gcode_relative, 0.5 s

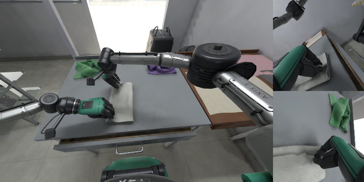R 533 75 842, -2 -41 -91, 67 67 -32, 0, tips 14 36 125, 19 50 125, 4 52 126, -13 47 122, -27 49 110. L 345 90 844, 2 -47 -88, -1 88 -47, 0, tips 12 -38 125, 18 -52 126, 4 -51 126, -13 -47 121, -28 -49 110. Base. Head -5 42. Camera 148 -7 1264, 63 -6 -78, -9 -100 1

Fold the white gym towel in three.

T1 G91 G1 X0.8 Y0.3 Z-0.1
T1 M100 (thumb) -0.8 -9.0 3.6
T1 M100 (index) 1.4 7.2 3.5
T1 M100 (middle) -0.3 5.1 1.2
T1 M100 (ring) 0.0 4.9 1.1
T1 M100 (little) -0.9 5.1 0.0
T2 G91 G1 X-0.2 Y0.9 Z-0.9
T2 M100 (thumb) -1.0 9.0 4.0
T2 M100 (index) 0.9 -6.9 3.9
T2 M100 (middle) -1.1 -5.7 2.3
T2 M100 (ring) 0.0 -5.0 1.0
T2 M100 (little) -1.1 -5.0 0.0
